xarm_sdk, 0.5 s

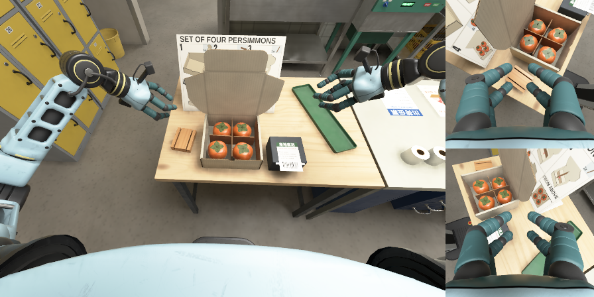R 524 -271 273, 37 59 -72, 90 -41 12, 24, tips 19 -20 131, 19 20 131, -19 20 131, -19 -20 131. L 513 187 223, 31 -54 -79, -89 -45 -4, 23, tips 19 20 131, 19 -19 131, -19 -20 131, -19 20 131. Base. Camera 119 2 636, 51 2 -86, 3 -100 0
right.set_servo_cartesian([523.6, -270.7, 273.0, 170.4, -43.5, 72.1])
right.set_gripper_position(181)
right.move_thumb(18.9, -20.0, 130.9)
right.move_index(18.6, 19.9, 131.1)
right.move_middle(-18.6, 20.5, 131.4)
right.move_ring(-18.6, -20.3, 131.2)
left.set_servo_cartesian([513.5, 187.3, 222.9, -177.2, -38.1, -64.7])
left.set_gripper_position(178)
left.move_thumb(18.6, 20.2, 131.0)
left.move_index(18.6, -19.5, 130.7)
left.move_middle(-18.6, -20.2, 131.4)
left.move_ring(-18.6, 20.0, 130.9)
base.move(0.0, 0.0, 0.0)

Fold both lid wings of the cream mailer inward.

right.set_servo_cartesian([604.7, -225.2, 234.1, 161.2, -50.5, 88.5])
right.set_gripper_position(184)
right.move_thumb(18.9, -20.2, 131.0)
right.move_index(18.6, 19.6, 130.7)
right.move_middle(-18.6, 20.1, 130.6)
right.move_ring(-18.6, -19.7, 130.5)
left.set_servo_cartesian([602.6, 178.2, 263.0, -161.7, -36.7, -88.0])
left.set_gripper_position(180)
left.move_thumb(18.6, 19.5, 131.0)
left.move_index(18.6, -19.6, 130.6)
left.move_middle(-18.6, -20.3, 131.3)
left.move_ring(-18.6, 19.7, 130.9)
base.move(0.1, 0.1, 0.0)
